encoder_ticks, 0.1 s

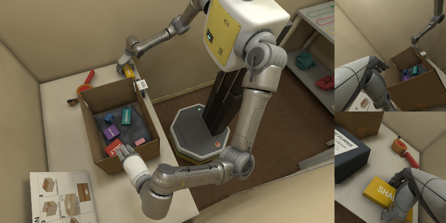R joints -2 32 -14 95 28 -56 11, 507 -407 805, -14 2 -99, 99 9 -13, 77, tips 11 4 134, 25 98 136, 6 98 135, -12 98 131. L joints 26 44 7 94 95 -91 -50, 620 356 1144, 10 -33 -94, -28 90 -34, 104, tips 8 19 128, 24 -120 132, 6 -122 130, -12 -122 126. Torso joints 914. Base. Camera 584 572 1886, -19 -45 -87, -94 35 2
2030,2417,1887,3126,2362,1415,2168,77,11,4,134,25,98,136,6,98,135,-12,98,131,2349,2549,2132,3120,3134,1011,1477,104,8,19,128,24,-120,132,6,-122,130,-12,-122,126,914,0,0,2048

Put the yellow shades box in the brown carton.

2030,2417,1887,3126,2362,1415,2168,72,12,9,134,25,95,136,6,95,135,-12,95,131,2348,2549,2133,3121,3134,1011,1478,104,7,20,128,25,-124,129,6,-122,130,-12,-122,126,914,0,0,2048
